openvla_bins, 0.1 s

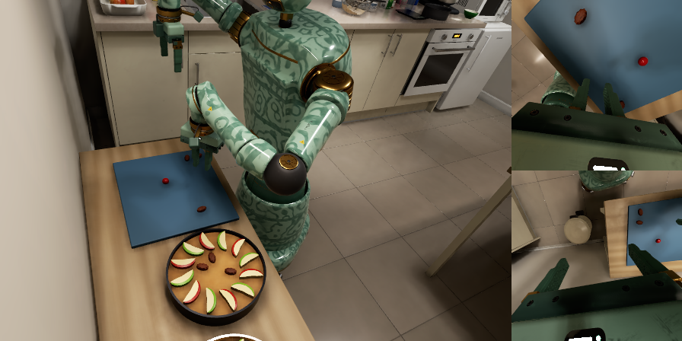R -265 -345 1008, -14 75 65, 50 62 -60, 110. L -157 -19 939, -13 76 64, -93 -32 19, 27. Base. Camera 704, 14 -75 -65

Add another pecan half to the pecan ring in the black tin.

128 128 128 128 128 128 255 124 117 142 126 137 136 62 128 128 128
